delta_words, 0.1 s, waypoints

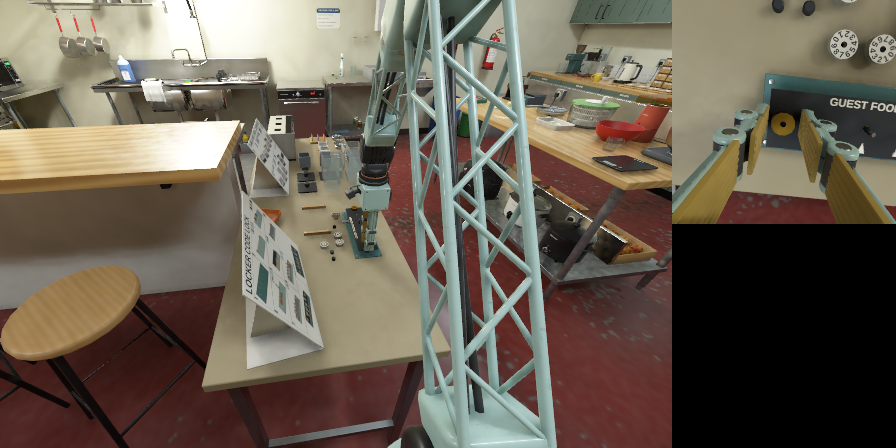R 113 622 756, 0 100 0, -12 0 99, 37. Base. Head -31 36. Camera 680, 0 59 81, 100 0 0

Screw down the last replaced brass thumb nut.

R right 0 ccw 20 B501499500 E498501
